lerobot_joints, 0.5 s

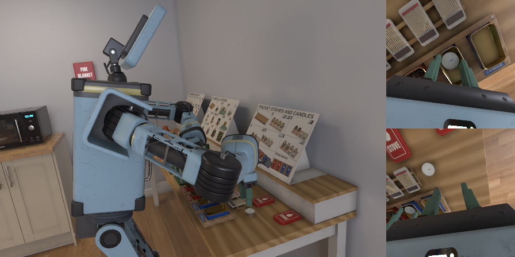R joints 68 56 -72 113 69 -88 63, 398 -279 906, 0 0 -100, -14 -99 0, 45. L joints 91 1 -115 100 59 -61 68, 336 -90 848, 19 -19 -96, -70 -72 1, 40. Torso joints 502. Base. Camera -12 -1021 1386, 30 93 -23, 94 -33 -10
{"right_j1.pos": 68.0, "right_j2.pos": 56.0, "right_j3.pos": -72.2, "right_j4.pos": 113.1, "right_j5.pos": 69.4, "right_j6.pos": -87.7, "right_j7.pos": 62.5, "right_grip.pos": 41, "left_j1.pos": 90.6, "left_j2.pos": 0.7, "left_j3.pos": -114.8, "left_j4.pos": 100.2, "left_j5.pos": 58.8, "left_j6.pos": -60.9, "left_j7.pos": 67.6, "left_grip.pos": 37, "t1.pos": 502.4, "forward.pos": 0.0, "left.pos": 0.0, "turn_left.pos": 0.0}

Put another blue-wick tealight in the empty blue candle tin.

{"right_j1.pos": 68.1, "right_j2.pos": 53.1, "right_j3.pos": -72.6, "right_j4.pos": 110.7, "right_j5.pos": 68.5, "right_j6.pos": -87.9, "right_j7.pos": 62.9, "right_grip.pos": 41, "left_j1.pos": 91.2, "left_j2.pos": 2.3, "left_j3.pos": -112.7, "left_j4.pos": 102.1, "left_j5.pos": 60.3, "left_j6.pos": -62.9, "left_j7.pos": 71.5, "left_grip.pos": 42, "t1.pos": 502.4, "forward.pos": 0.0, "left.pos": 0.1, "turn_left.pos": 0.0}
